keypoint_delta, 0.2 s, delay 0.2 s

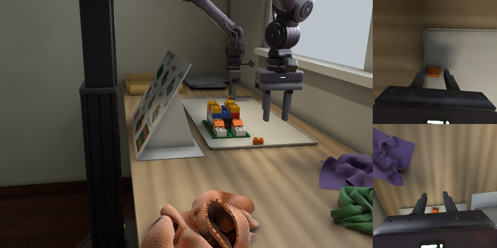R 235 258 923, 0 100 0, -99 0 -14, 40. L 218 368 1690, 0 100 0, 9 0 -100, 45. Base. Camera 394, 0 29 96, 100 -1 0

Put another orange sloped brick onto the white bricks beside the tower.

R500500500500500500500500500 L500500500496499545504500455
